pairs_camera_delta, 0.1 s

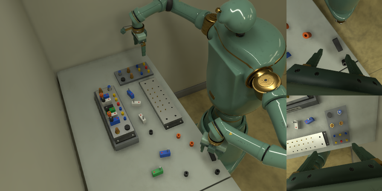R -21 -280 1425, 5 66 75, -39 -68 62, 110. L 321 273 1145, 5 66 75, 87 34 -36, 72. Camera 1920, -5 -66 -75

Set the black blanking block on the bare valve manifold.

R: position x=+0 y=+0 z=+0 | L: position x=+5 y=-2 z=+3 rotation rx=+0.5 ry=+6.3 rz=+7.1
